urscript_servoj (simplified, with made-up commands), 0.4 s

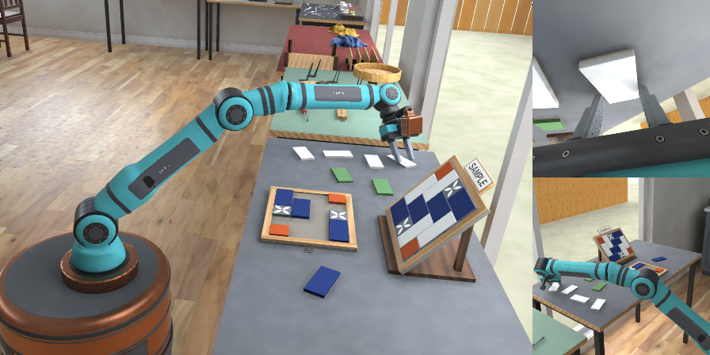R joints -19 45 47 -38 80 81, 1087 212 22, 34 -53 -78, 84 54 0, 48. Camera 684 -1448 710, -4 90 -44, 100 7 6
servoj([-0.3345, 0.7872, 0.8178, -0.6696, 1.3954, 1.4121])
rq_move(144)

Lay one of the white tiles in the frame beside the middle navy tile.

servoj([-0.3108, 0.6679, 0.9629, -0.6590, 1.3034, 1.3363])
rq_move(164)
